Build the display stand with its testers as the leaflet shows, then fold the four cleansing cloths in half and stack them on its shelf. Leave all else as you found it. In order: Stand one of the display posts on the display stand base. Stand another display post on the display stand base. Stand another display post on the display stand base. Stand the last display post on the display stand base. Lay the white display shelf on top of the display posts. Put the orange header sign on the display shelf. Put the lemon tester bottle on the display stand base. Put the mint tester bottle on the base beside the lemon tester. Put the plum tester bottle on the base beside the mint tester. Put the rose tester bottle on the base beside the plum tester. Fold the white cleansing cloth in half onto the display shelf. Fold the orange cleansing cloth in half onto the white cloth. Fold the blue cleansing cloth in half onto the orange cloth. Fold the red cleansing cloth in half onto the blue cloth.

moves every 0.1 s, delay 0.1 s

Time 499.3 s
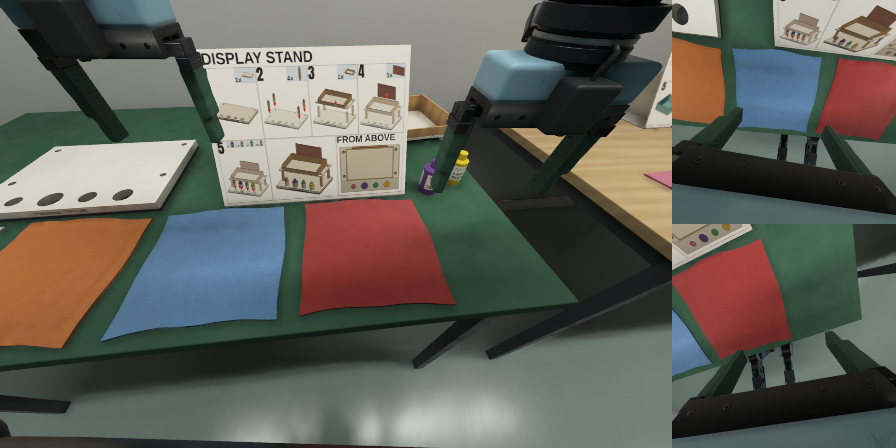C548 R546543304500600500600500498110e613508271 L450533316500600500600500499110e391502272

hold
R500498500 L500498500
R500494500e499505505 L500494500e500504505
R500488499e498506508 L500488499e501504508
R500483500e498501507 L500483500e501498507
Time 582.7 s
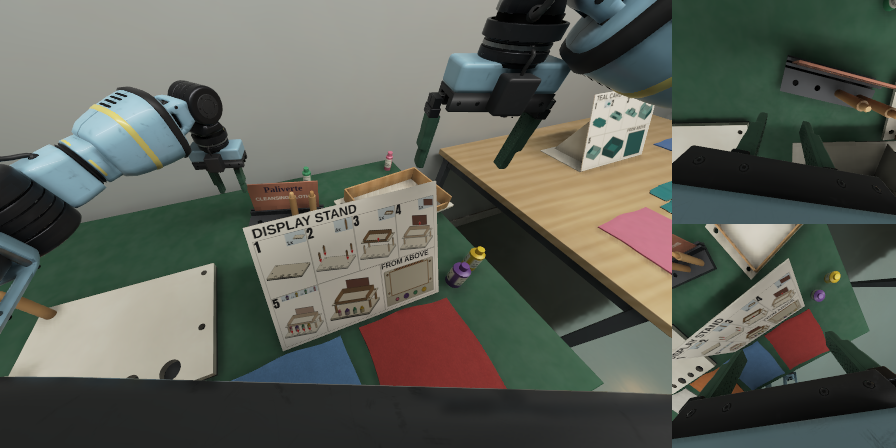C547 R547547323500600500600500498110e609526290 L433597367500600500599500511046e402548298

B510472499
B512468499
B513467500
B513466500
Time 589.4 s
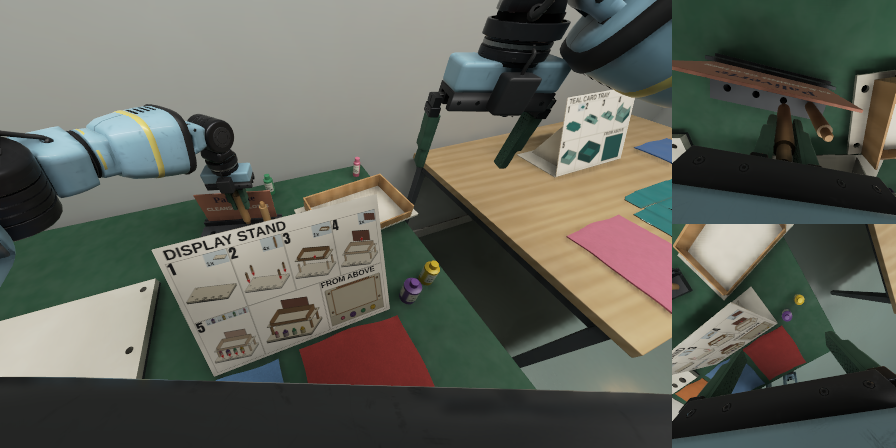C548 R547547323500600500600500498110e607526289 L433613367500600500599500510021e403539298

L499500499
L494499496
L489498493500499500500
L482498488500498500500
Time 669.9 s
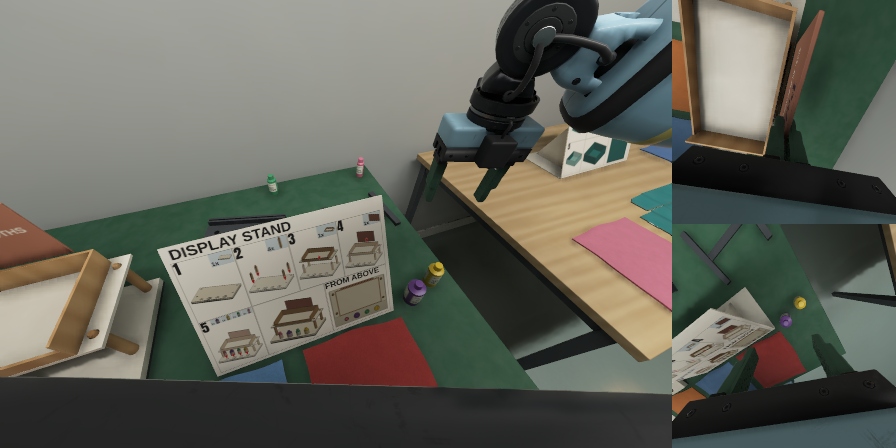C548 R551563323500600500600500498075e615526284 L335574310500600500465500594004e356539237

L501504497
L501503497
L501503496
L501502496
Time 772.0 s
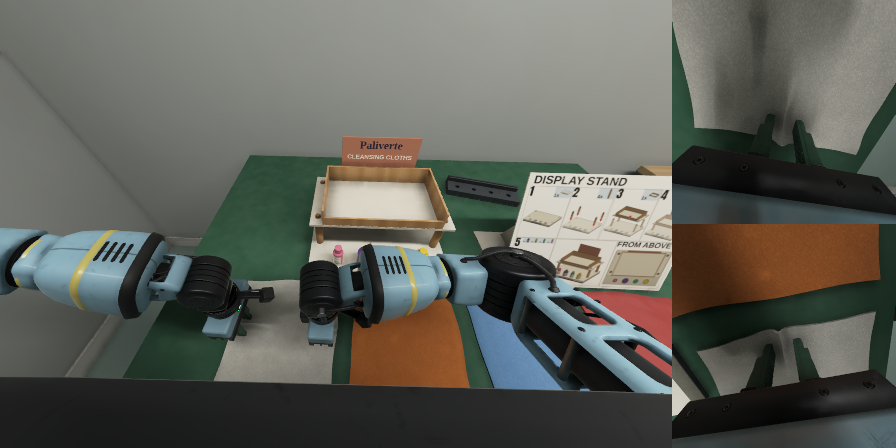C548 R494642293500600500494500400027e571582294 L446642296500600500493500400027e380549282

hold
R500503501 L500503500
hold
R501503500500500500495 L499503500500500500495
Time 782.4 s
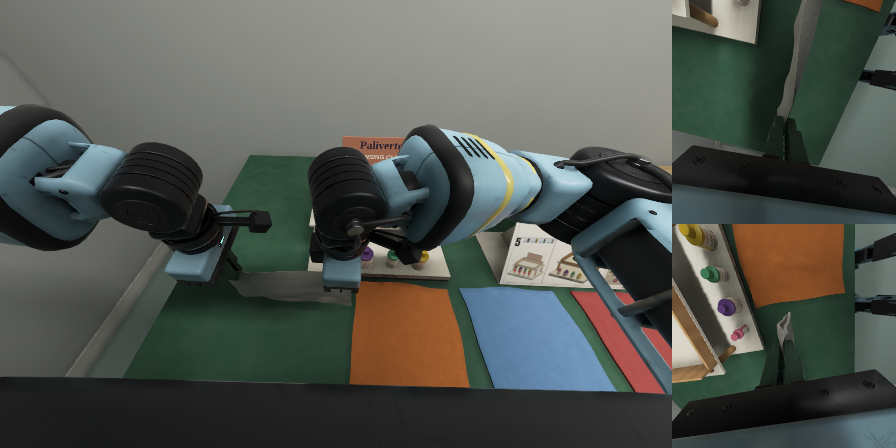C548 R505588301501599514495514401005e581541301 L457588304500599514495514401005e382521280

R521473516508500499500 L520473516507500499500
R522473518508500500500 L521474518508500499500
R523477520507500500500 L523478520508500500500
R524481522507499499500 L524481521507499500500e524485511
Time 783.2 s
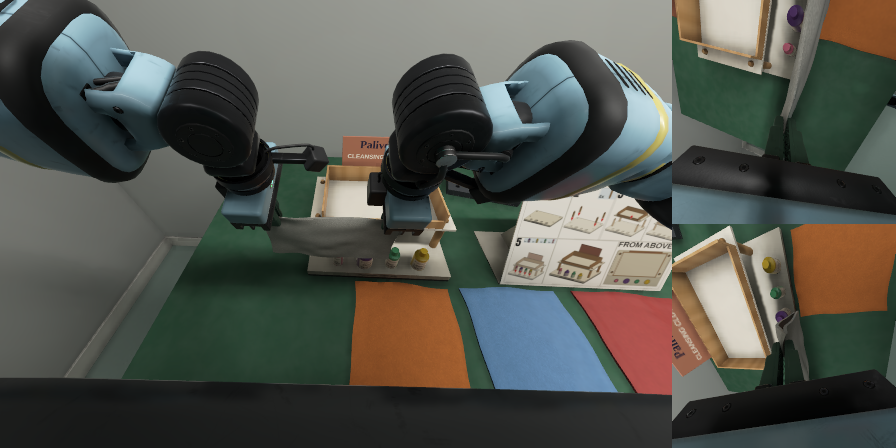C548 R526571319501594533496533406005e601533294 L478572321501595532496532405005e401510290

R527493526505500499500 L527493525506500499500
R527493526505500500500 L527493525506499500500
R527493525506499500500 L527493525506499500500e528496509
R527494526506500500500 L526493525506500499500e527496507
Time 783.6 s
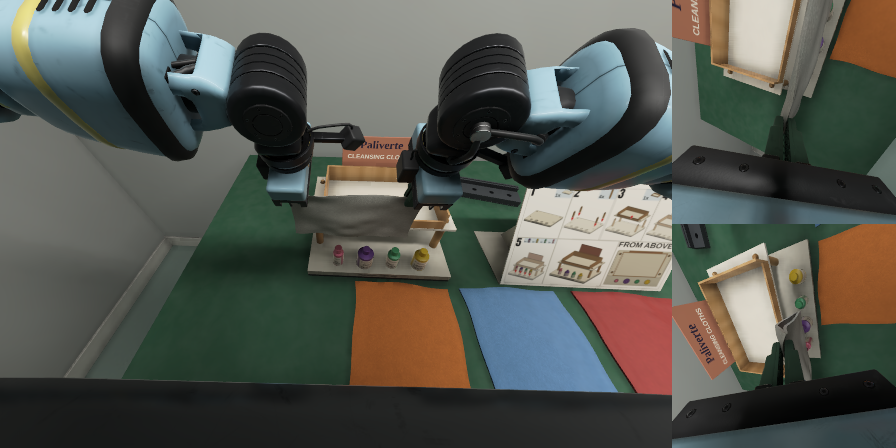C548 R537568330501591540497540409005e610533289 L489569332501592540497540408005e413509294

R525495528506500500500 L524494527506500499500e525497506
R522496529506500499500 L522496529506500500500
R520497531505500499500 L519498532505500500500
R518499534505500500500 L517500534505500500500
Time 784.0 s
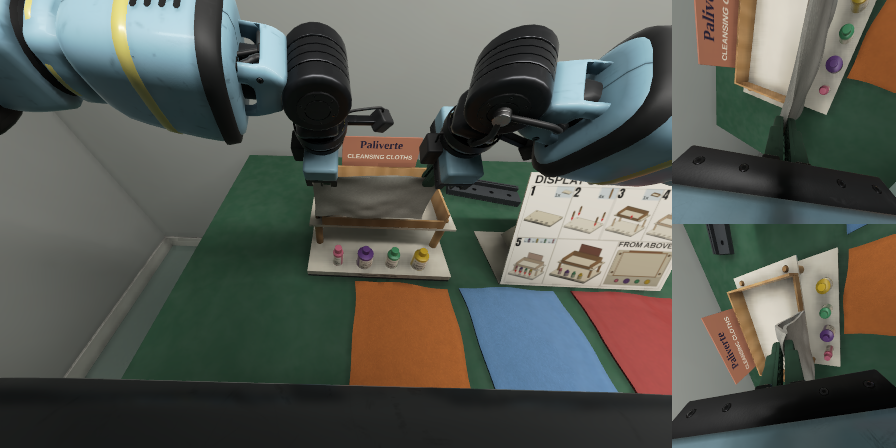C548 R547566343502588547497547412005e615535285 L499567344501589546497546411005e424509297

R514501535505500500500 L514501535505500499500
R512502535504500500500 L511503535505500500500
R509503536504500500490 L509503536504500500500e519507505
R509504536504500500500 L509504537504500500500
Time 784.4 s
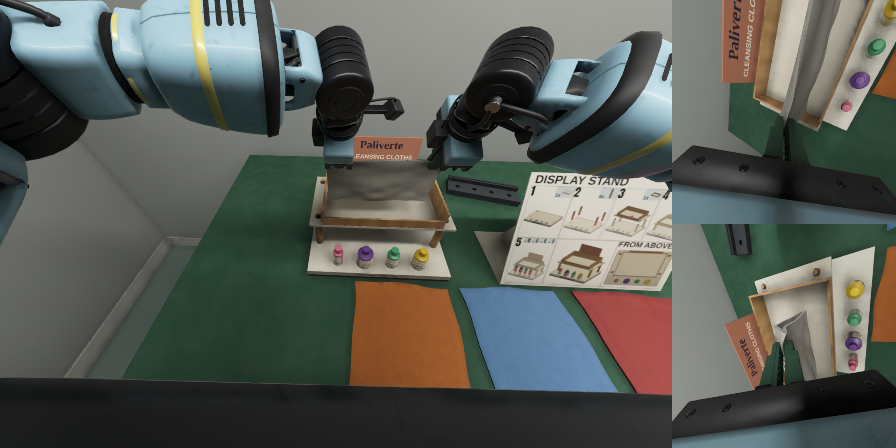C548 R552567358502585552497552415004e614537286 L504568359501586551497551414005e433513300

R509504536505500500500 L509503537505500499500
R509503535505500500500 L508504535505500499500
R507503529504500500500 L507503529
R505502520 L505502521503500500500
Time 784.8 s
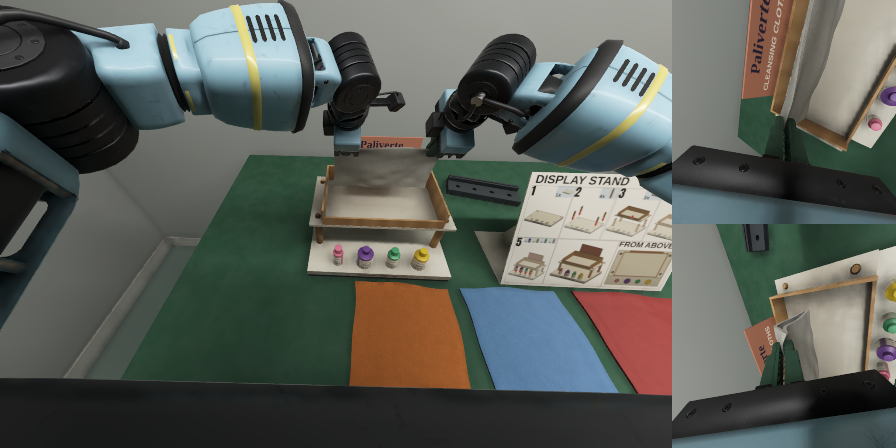C548 R556569372502583556497556418004e610538289 L508569373502583555498555417005e441518302

R502500510 L502500511
R500499503501500500500
L499500500
hold
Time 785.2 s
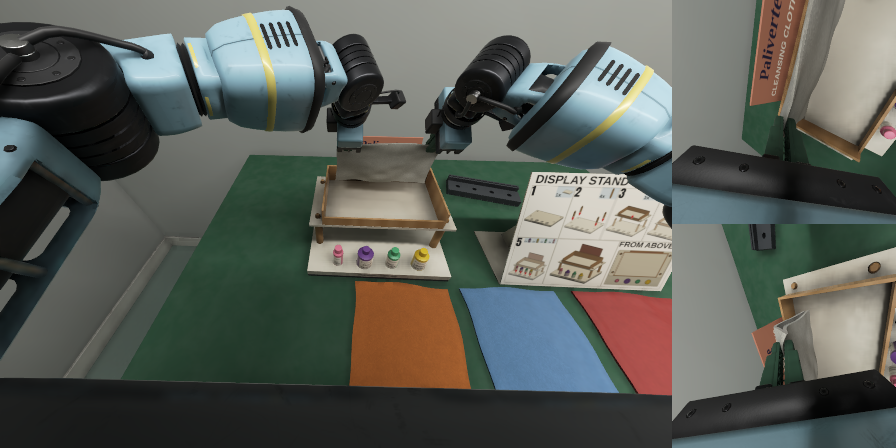C548 R557569375502582557497557418004e610539290 L509569376502582557498557418005e443519302

hold
hold
hold
hold
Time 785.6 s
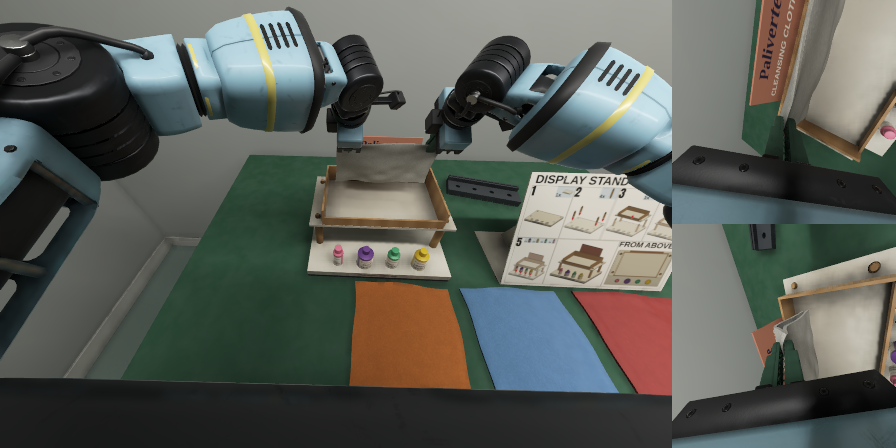C548 R557569375502582557497557418004e609539289 L509570376502582557498557418005e443519302

R500500500
hold
hold
hold
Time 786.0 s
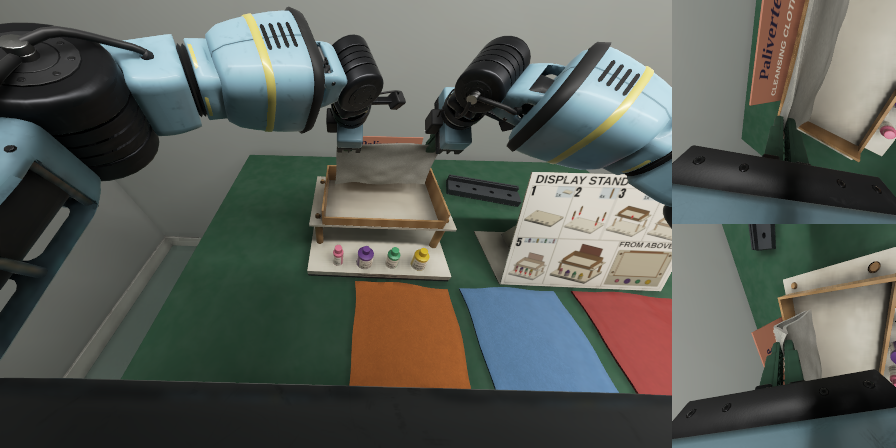C548 R557569375502582557497557418004e609539289 L509570376502582557498557418005e443519302

hold
hold
hold
hold
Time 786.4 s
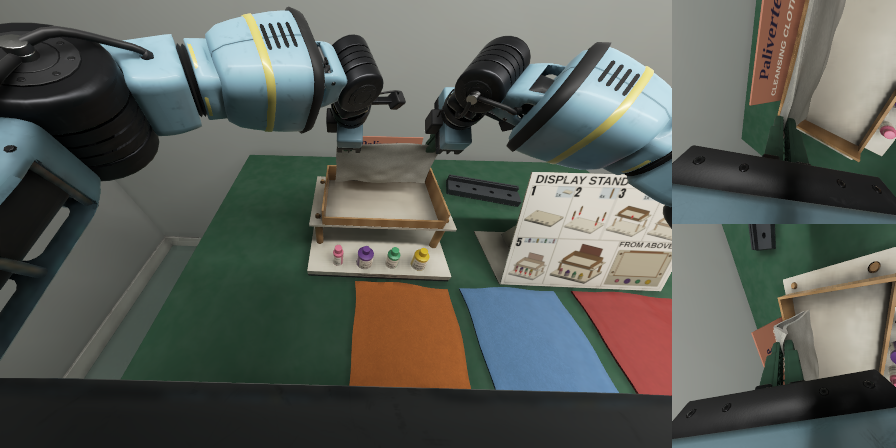C548 R557569375502582557497557418004e610539289 L509570376502582557498557418005e443519302

hold
hold
hold
hold
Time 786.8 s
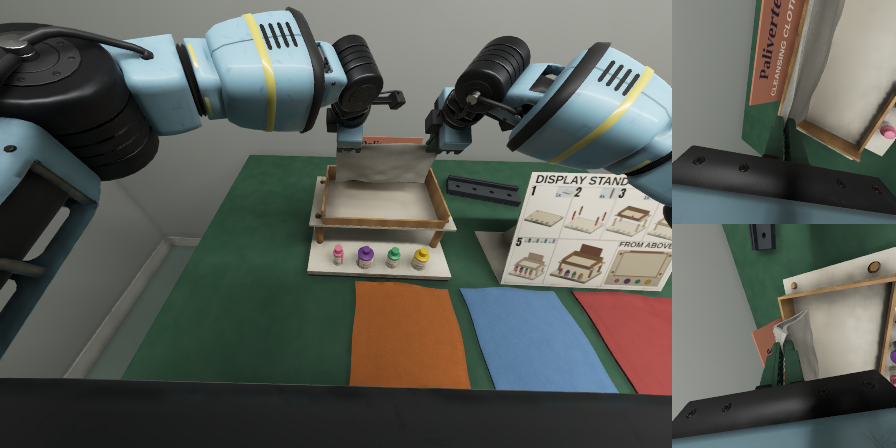C548 R557569375502582557497557418004e610539289 L509570376502582557498557418005e443519302

hold
hold
hold
hold
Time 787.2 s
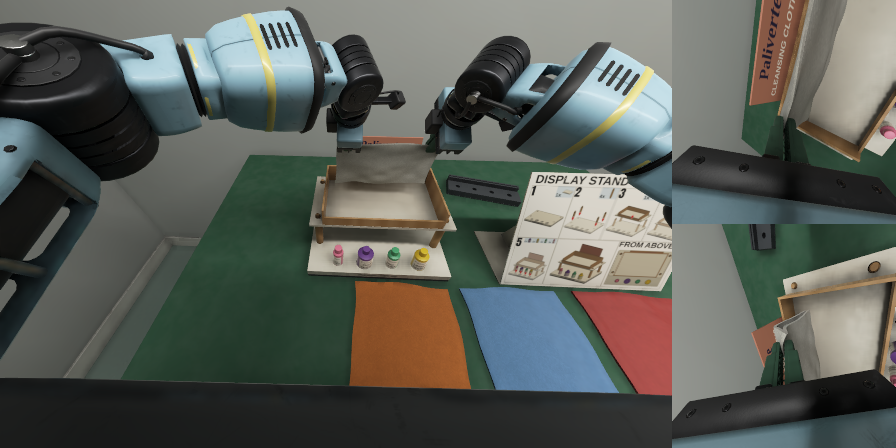C548 R557569375502582557497557418004e610539289 L509570376502582557498557418005e443519302

hold
hold
hold
hold
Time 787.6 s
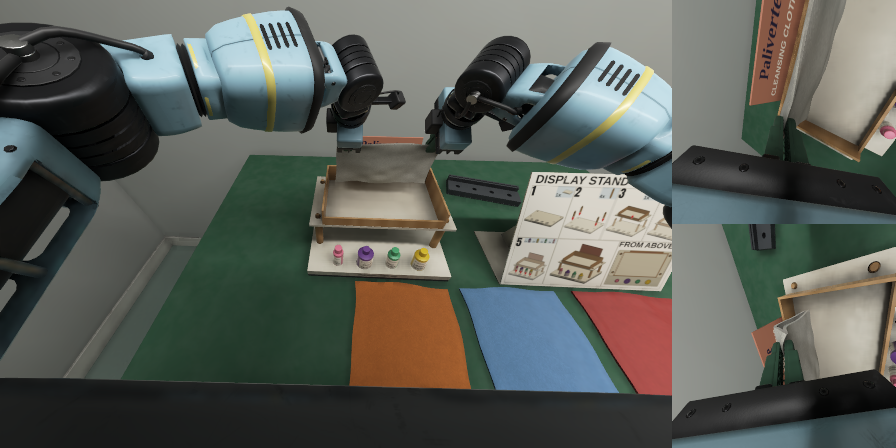C548 R557569375502582557497557418004e610539289 L509570376502582557498557418005e443519302

hold
hold
hold
hold
hold
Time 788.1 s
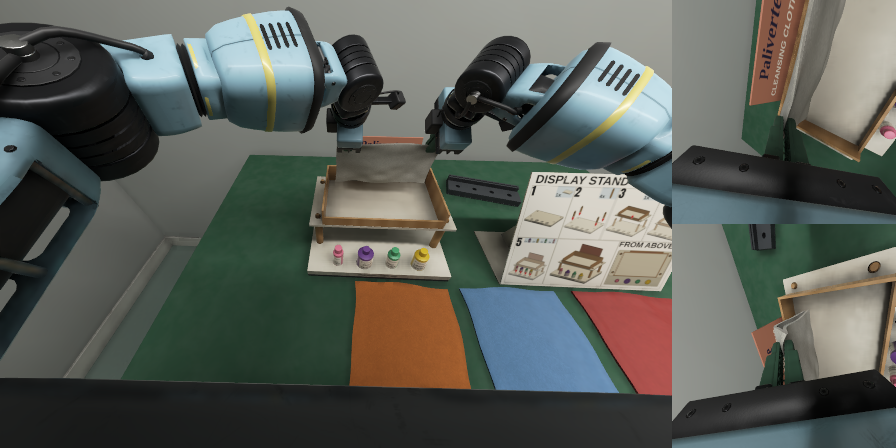C548 R557569375502582557497557418004e610539289 L509570376502582557498557418005e443519302

hold
hold
hold
hold
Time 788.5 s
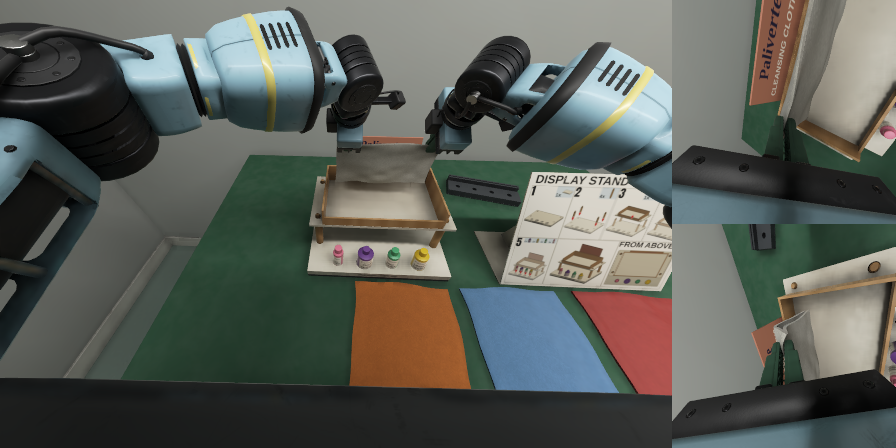C548 R557569375502582557497557418004e610539289 L509570376502582557498557418005e443519302

hold
R500501502 L500501503
R500503505 L500503506
R500506509 L500505508
R500507511 L500506510
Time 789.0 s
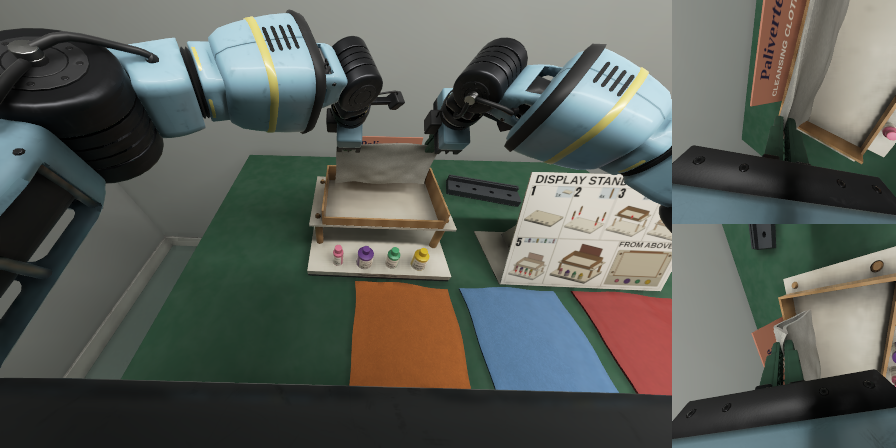C548 R557570377502582557497557418004e608539290 L509571378502582557498557418005e444521303

R500507511 L500506512
R500506511 L500506512
R501507512 L500507511
R500507512 L500507511
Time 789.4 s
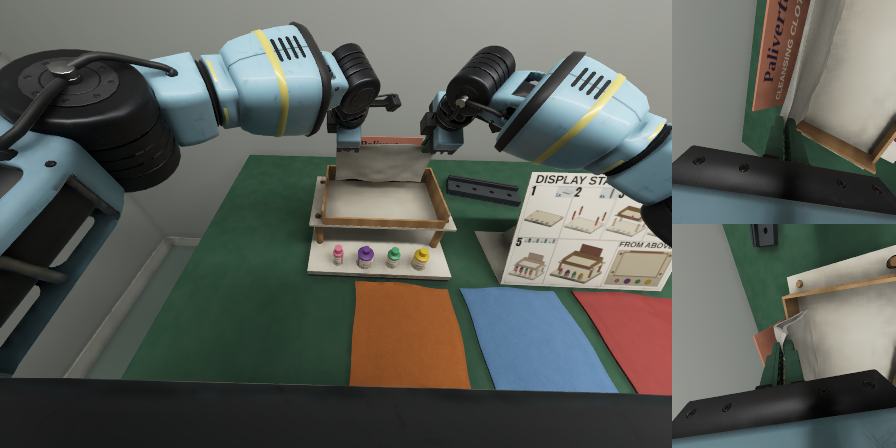C548 R557573382502582557497557418004e605540292 L508574383502582557498557418005e447524303

R500507511 L500507511e510505500
R501508510 L500507511
R500509508 L501507509
R500512505 L500511505
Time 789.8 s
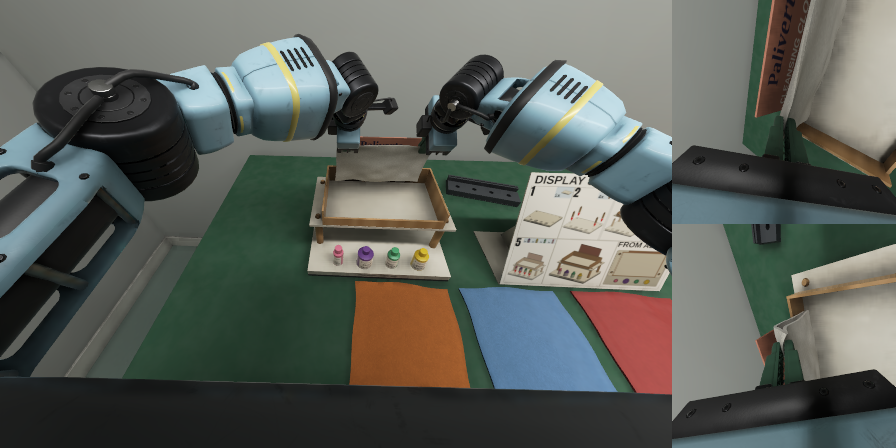C548 R557577386502582557497557418004e602542294 L509578388502582557498557418005e451528303

R500511501 L500511501
R500512497 L500512497
R500511493 L500511493
R500509491 L499509491
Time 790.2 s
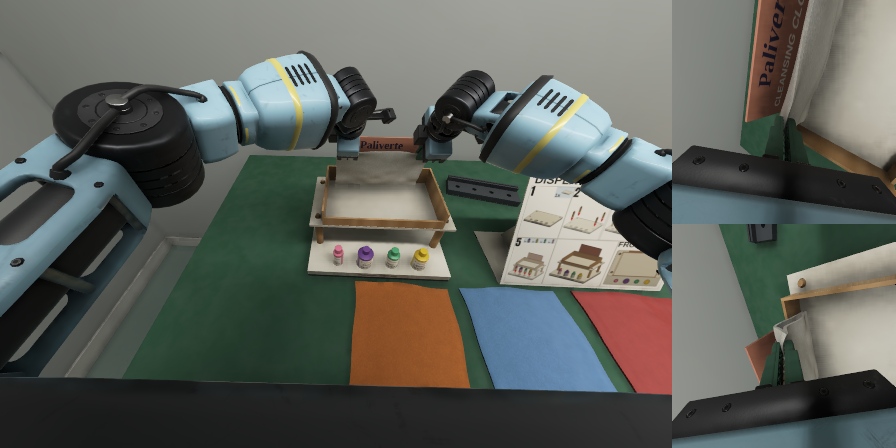C548 R557582385502582557497557418004e604545293 L509582387502582557498557418005e450530304

R500508490 L499508490
R500507489 L499508489
R500507488 L499507488
R499507488 L499506488
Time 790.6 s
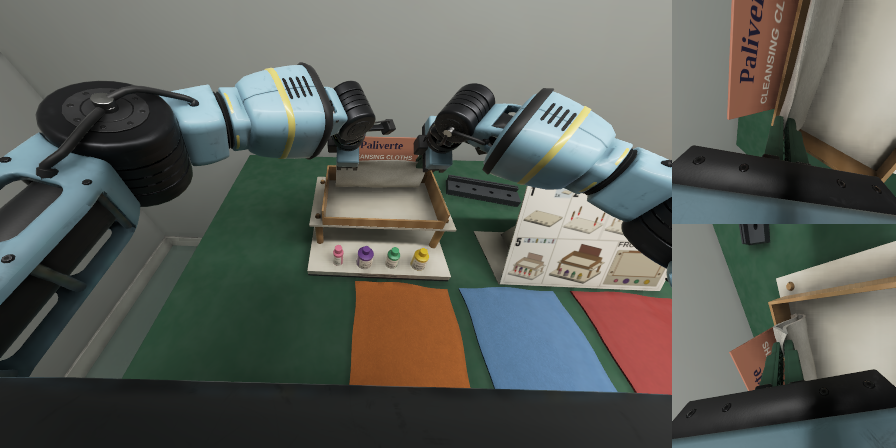C548 R557586380502582557497557418004e607546291 L508586382502582557498557418005e446529304

R500507489 L500507488
R500507490 L499508489e495496500
R500508490 L499508490
R500508490 L500507490
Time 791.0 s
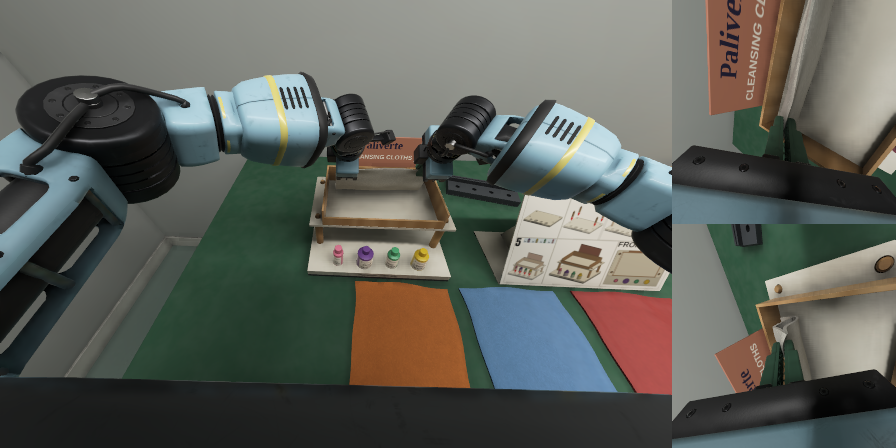C548 R556589376502582557497557418004e610548289 L508589377502582557498557418005e443528304

R500509489 L500509490
R500509489 L499509490
R500508490 L499509490
R500508490 L499508490
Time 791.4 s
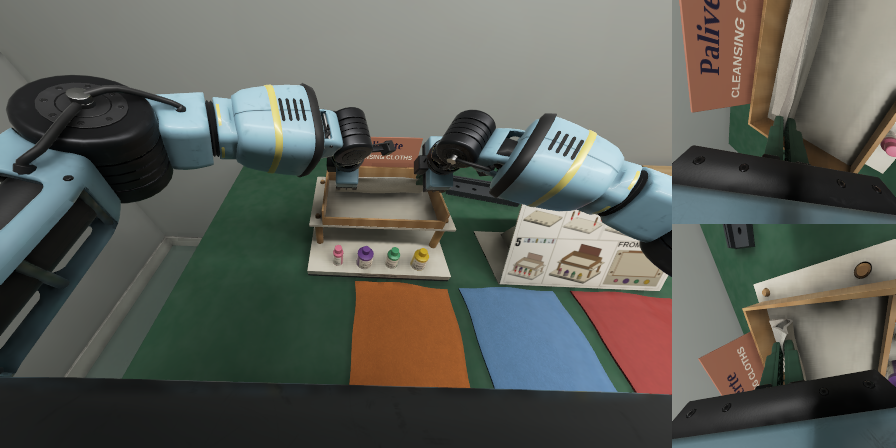C548 R556592371502582557497557418004e612550287 L508593373502582557498557418005e441529305

R500509490 L499509490
R500509490 L500509490
R500508491 L500509490
R500509491 L499509490
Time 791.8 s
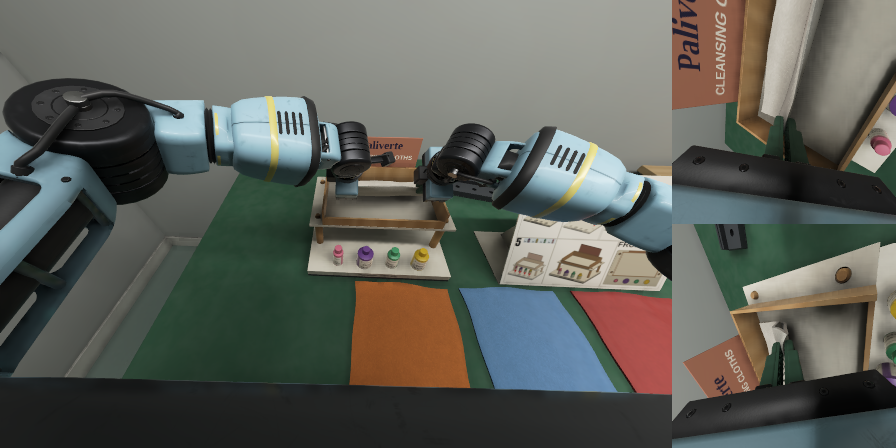C548 R556596367502582557497557418004e615552286 L508596369502582557498557418005e440530305

R499510491 L499510491
R500510491 L499510492
R500510491 L499510491
R500510491 L500509491e500499500
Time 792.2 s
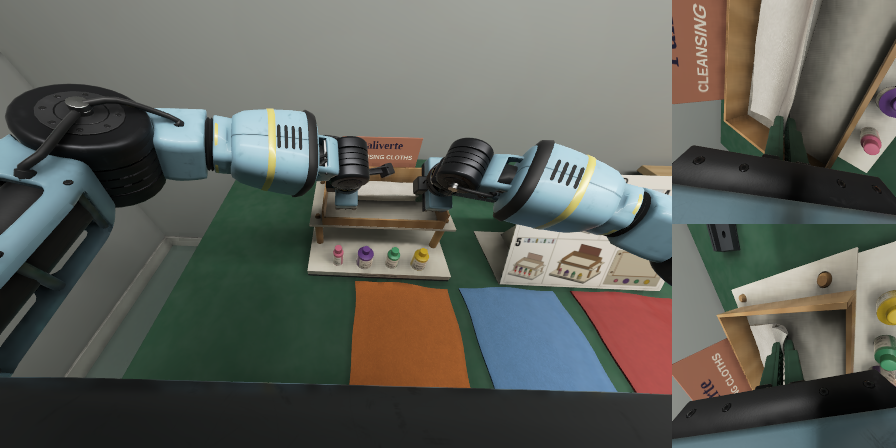C548 R556600363502582557497557418004e616554284 L508600365502582557498557418005e438531305

R500510491 L500510491
R500509491 L500509491
R500508493 L499508493
R500506495 L499506495
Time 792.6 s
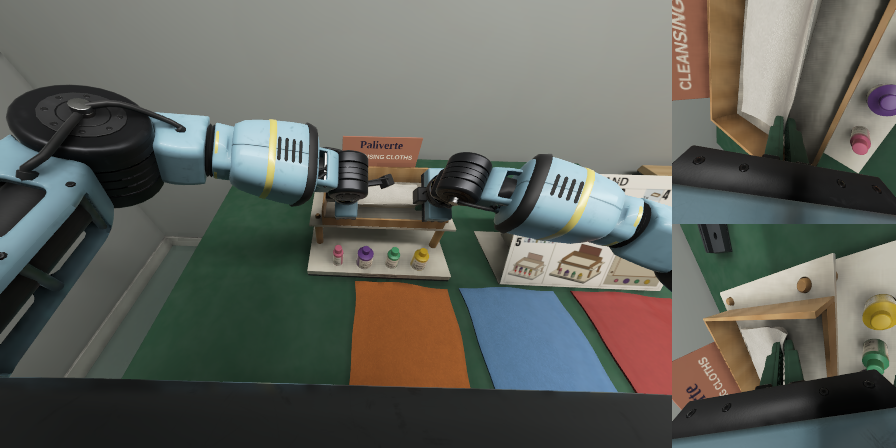C548 R556604359502582557497557418004e618555283 L508604361502582557498557418005e438531305

hold
hold
hold
R501498500500500499516 L500498500500500501516
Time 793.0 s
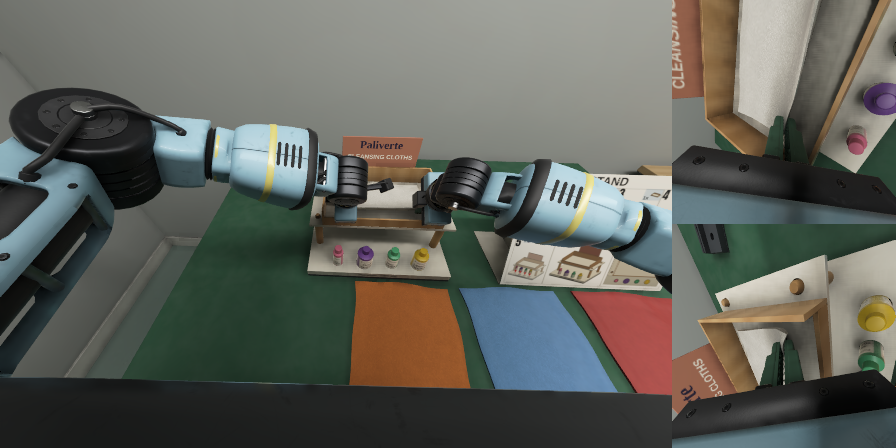C548 R556605359502582557497557418004e618556282 L508605360502582557498557418005e438531305

R501497499 L501497499
hold
hold
hold
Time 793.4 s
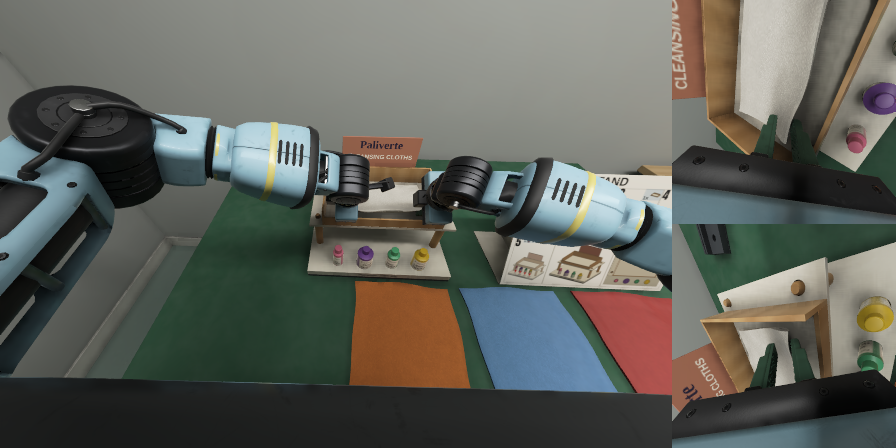C548 R556604358502582557498557418020e618555282 L508604360501582557497557418021e438531305

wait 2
R500498498 L500498498
R500495495 L500495495
R500492493 L499492492
R499490491 L499490490501500499500
R499489490500500501500 L499489490
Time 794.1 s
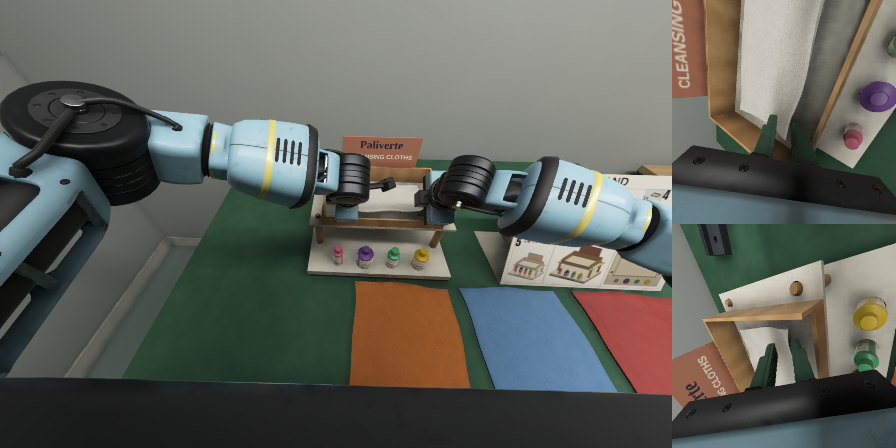C548 R556602356502582557498557418020e619554281 L508602358501582557497557418021e437529305

R499489490500500501504 L499490491500500500504
R500489490 L500489491
R500488491500500500504 L500488491500500500504
R499487492 L500488491
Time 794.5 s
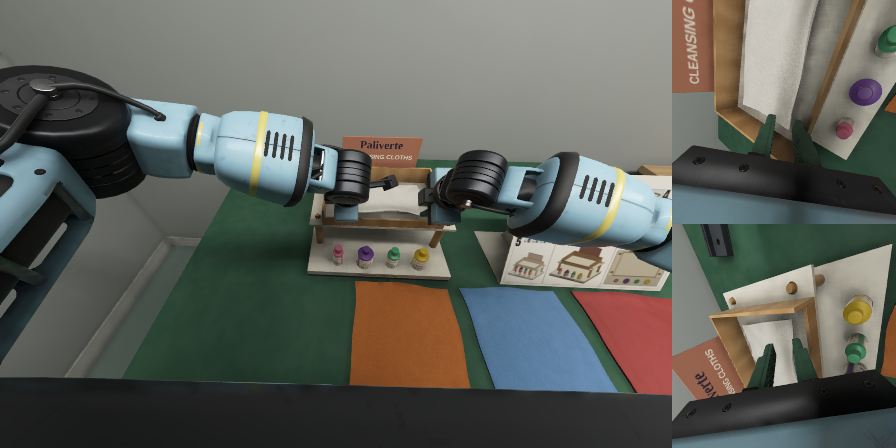C548 R556597352501582557497557418028e621552280 L508597354502582558497558418028e435525304

R499488493 L500489492
R500491494 L500491494
R501494495e501493499 L499493496
R500497497 L500496498
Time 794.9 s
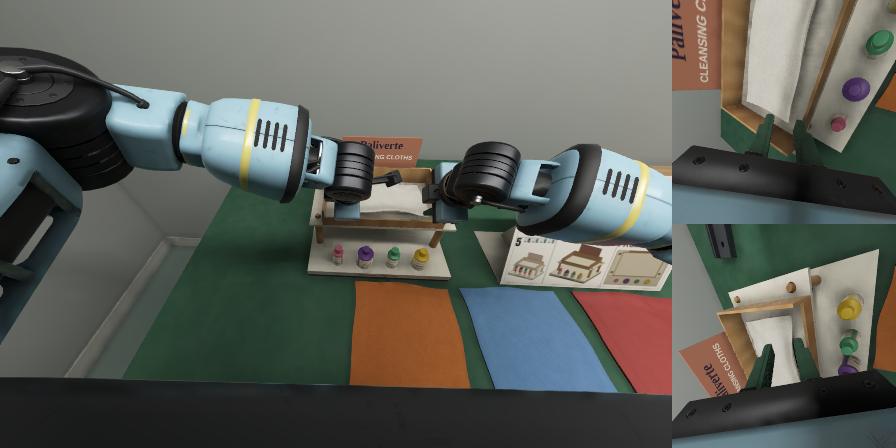C548 R556592349502582558497558418028e622550279 L507593350502582558497558419028e434523303

L500498499
hold
hold
R501501493498500500503 L501502493498500500503
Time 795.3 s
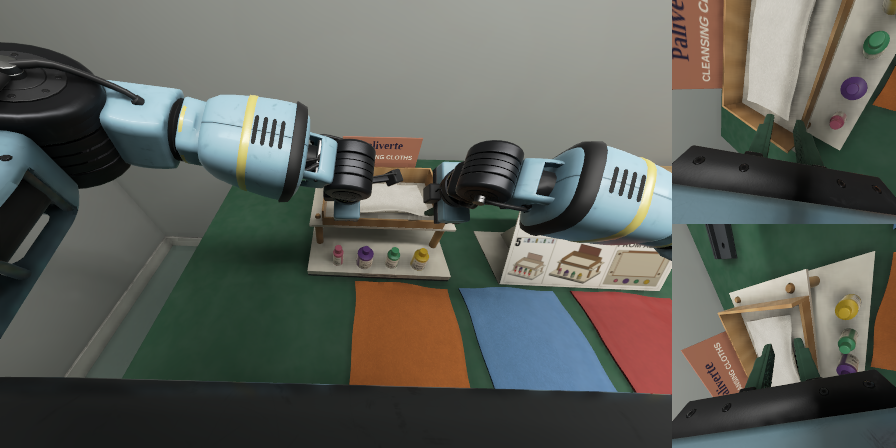C548 R556592349502582557497557418028e622550279 L507592350502582558497558418028e434523303

R502502484496500500504 L502503484496501500505e501496499
R504504474494501500500 L504505475494501500500
R506505467492501500500 L505506468492501500500
R507508463491501500500 L505508465491501501500
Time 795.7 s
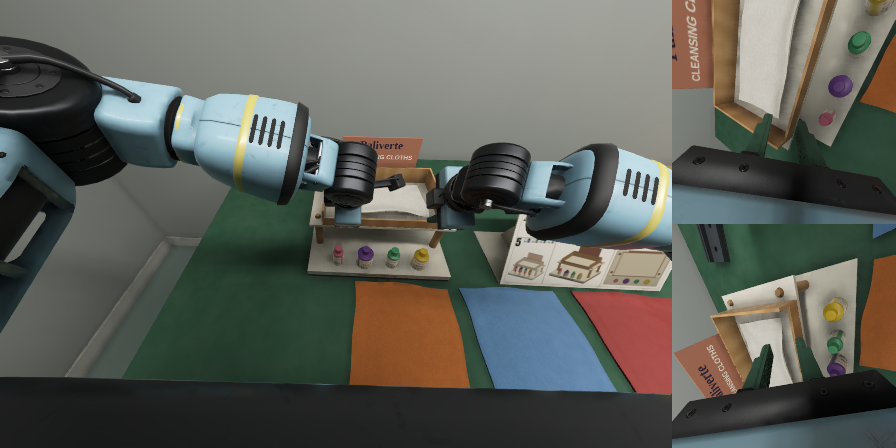C548 R557593340502585552497552415032e625549276 L509594342502585552497552415033e434522303

R507509463491501500505 L505509466491501501504
R507511464490501500500 L506511466490501501500e505503501
R507512465490501501500 L506513467489501501500e506503501
R507514465489502501500 L507514468489501501500
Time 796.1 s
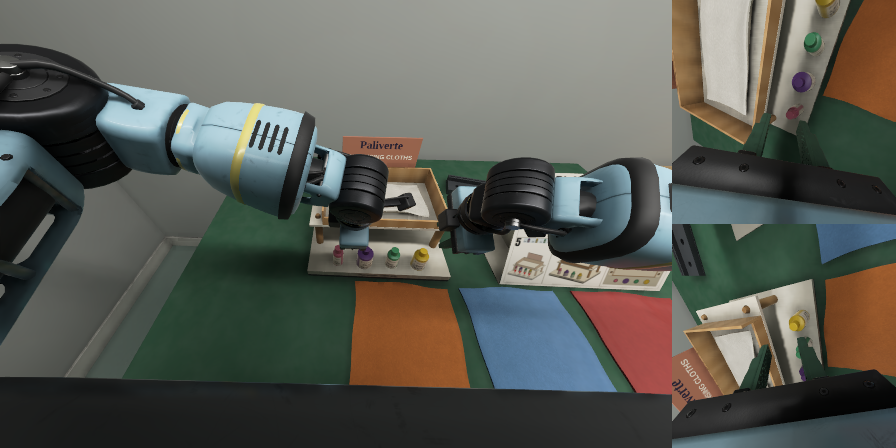C548 R560597325502592540495540408037e630550270 L511598327502592540495540408037e436523303

R508515466489502501505 L508515469489502501505
R508516466489502501500 L507516470490502501500
R508517466489502500500 L507517470490502500500
R507517467489501500500e508501488 L507517470489502500500
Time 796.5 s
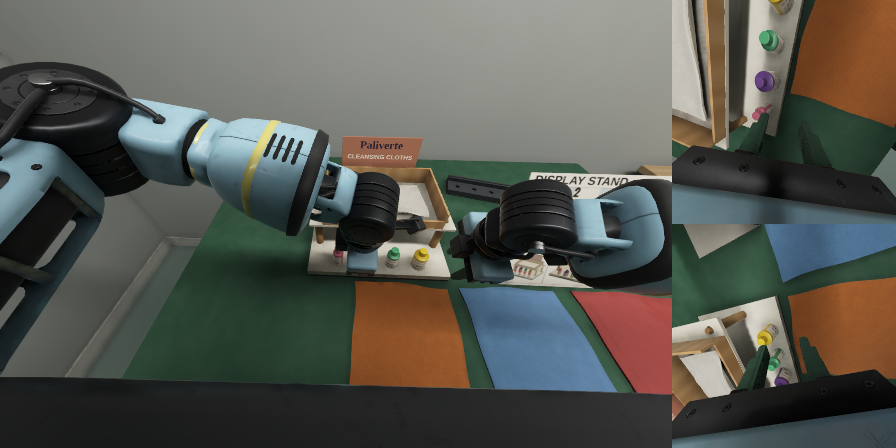C548 R563604310502597525492525403042e634552265 L514604314502597525492525404042e439528305

R507519468489501501500e508501487 L507519470489502501500
R506521471490502501500 L506522473490501501500
R505525473492501501503 L505525475492501501503
R504527475493500501500 L503527476492500501500e509517501
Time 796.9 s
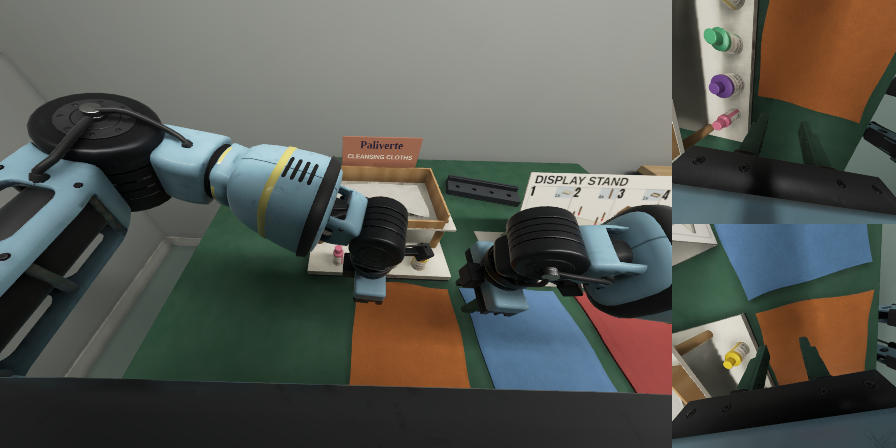C548 R566612297501599510490510401042e637554259 L517613302501599510490510401043e443536305

R504527478493501501500 L503527478493500501500
R503523483494501500500 L503522483495501500500
R502517488496500500500 L502517489496501500500
R501508494 L500509495
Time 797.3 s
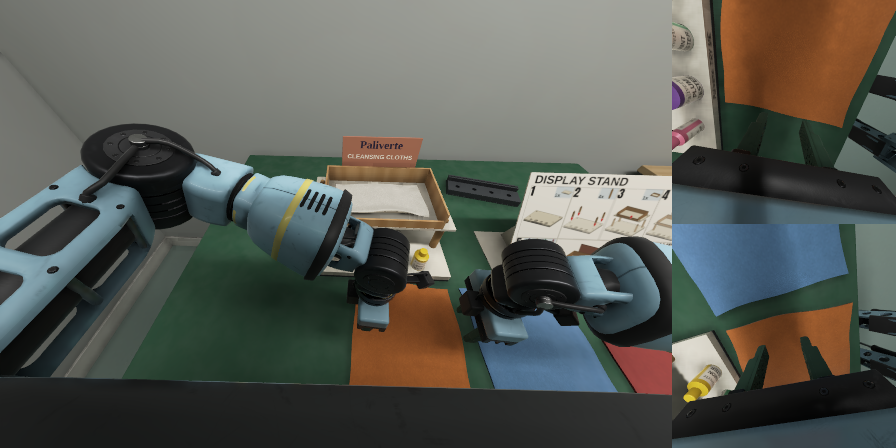C548 R568623288501600501489501401045e637557257 L518623293500600501489501401045e446542306

R500503497 L500503498
hold
R500500500
R500500501
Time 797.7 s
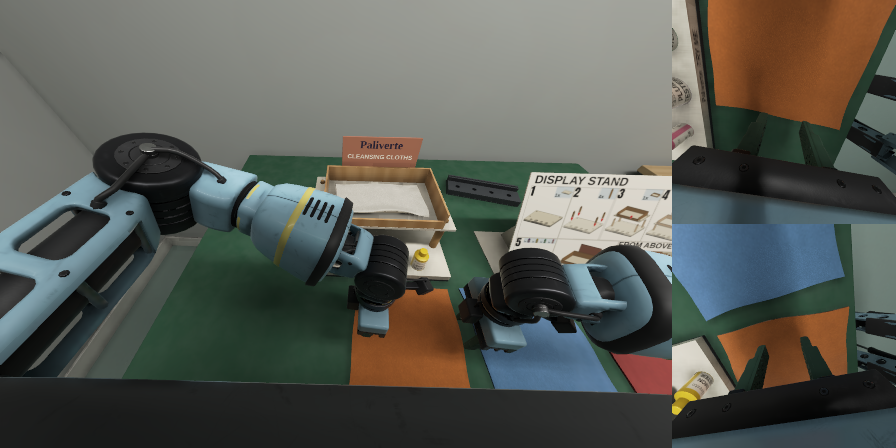C548 R568624287500600500489500401045e638557256 L518625292500600500489500401045e446543306

R500504501 L500504500
R499508500 L500508500
R499513500 L500514500500499500500
R499516501 L501517500
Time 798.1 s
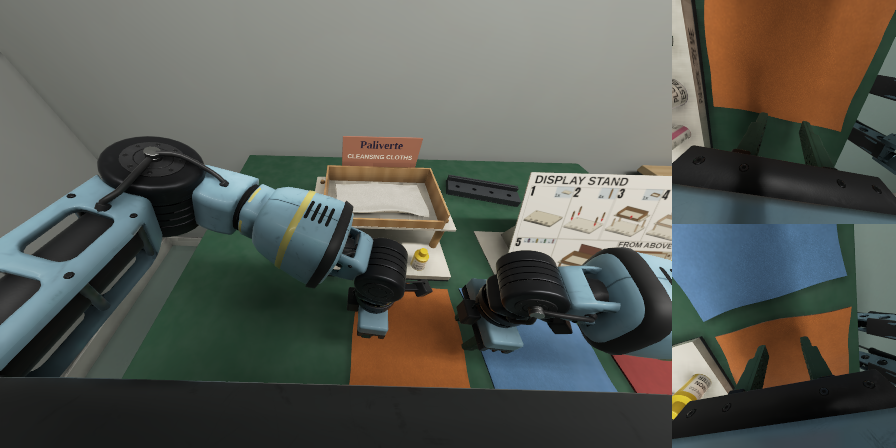C548 R567627287500600500489500401045e637559257 L518628292500600500489500401045e447545306

R499519501 L501518500
R498519501 L501519500
R498519500 L501519500e505509499
R498518501500500501500 L501518500500499500500
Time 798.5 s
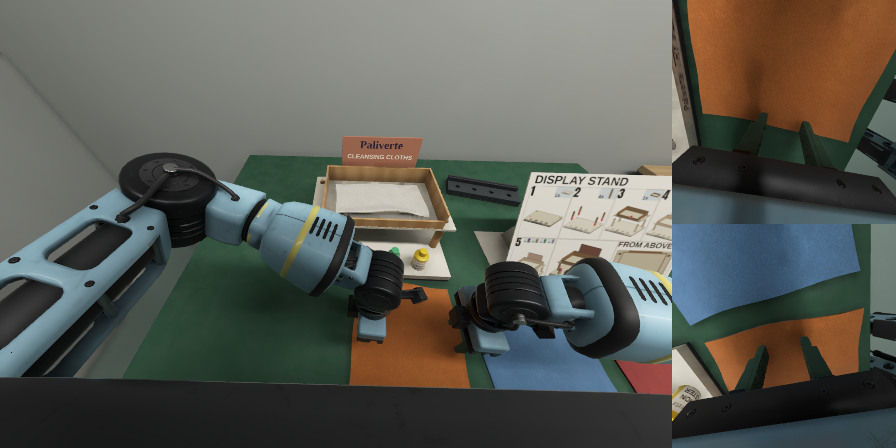C548 R567635287500600500490500401045e636563257 L519636292500600500489500401045e448550305

R499515501 L501515500
R500510500 L501510499
R499505500 L500505500
hold
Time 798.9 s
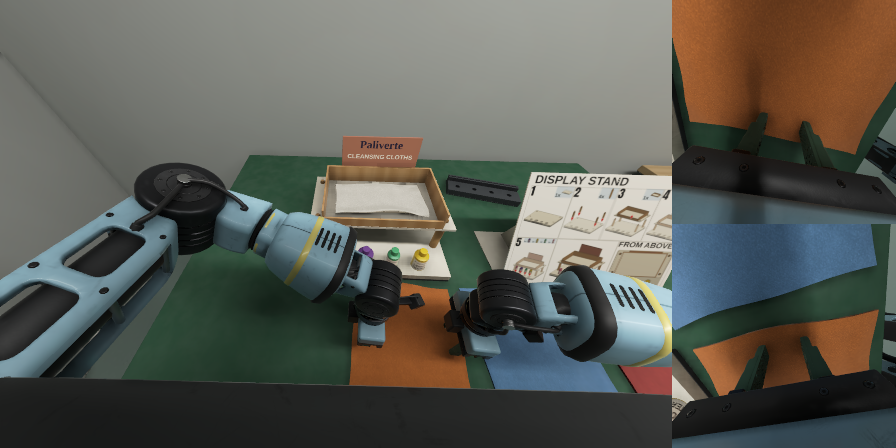C548 R566640287500600500489500401045e635565258 L519641292500600500490500400045e449553305

R500500500
L500500500
hold
R500501500 L500501500
R500502500 L500503500
R500503500 L500504500
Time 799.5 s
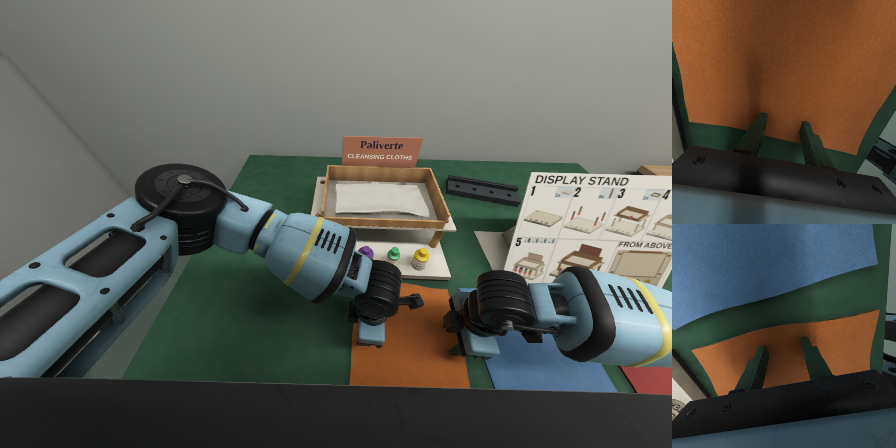C548 R566641287499600500489500401045e635565258 L519641292500600500490500400045e450553305

R500503500 L500503500
R500503500500500500497 L500503500500500500497
R500503500499500500509
L500503500
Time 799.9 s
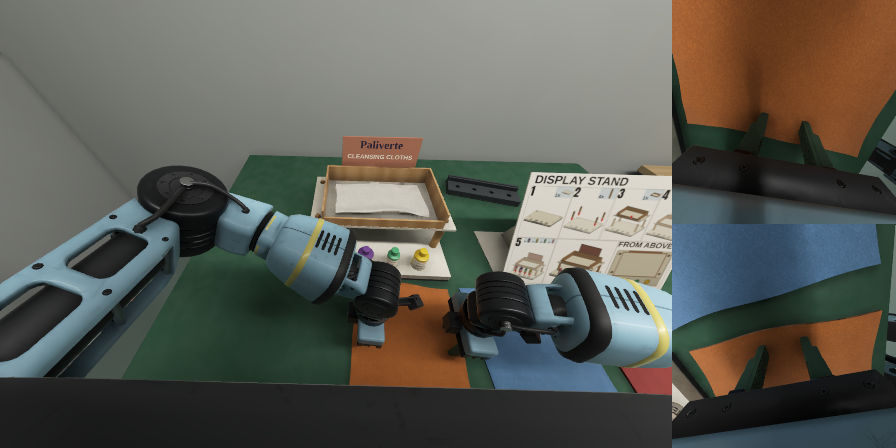C548 R566641287500600500490500401043e635565258 L519642292500600500490500400044e450553305

R500502501500500500494 L500503500500500500494
hold
R500502501500500500493
hold
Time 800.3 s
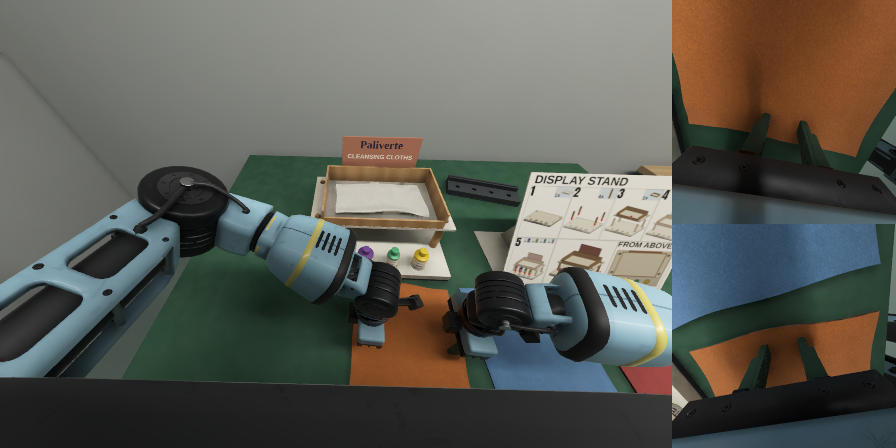C548 R566641287500600499490499401038e635565258 L519642292500600500490500400039e450554305

R500502500500500500493 L500502500500500500492
hold
R501503500500500500493 L500503501500500500493
hold
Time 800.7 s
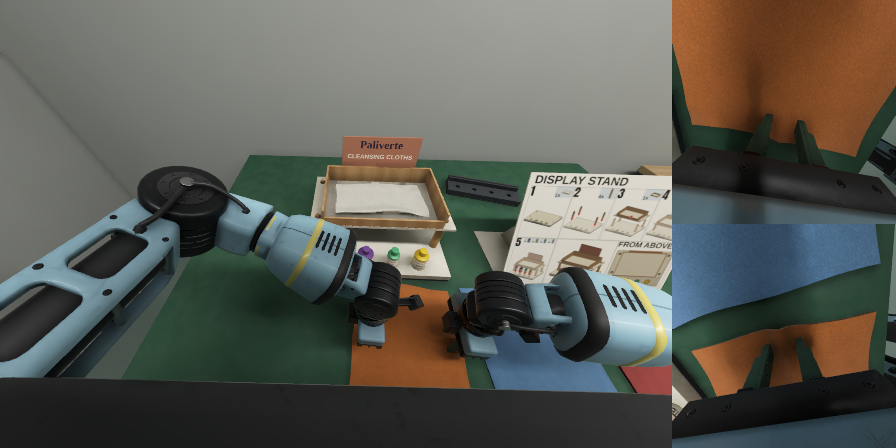C548 R566641287500600499490499401026e635565258 L519642292500600500490500400027e450553305

R501502501500500500493 L500502500500500500493
hold
R501502501500500500492 L499503499499500500493
hold
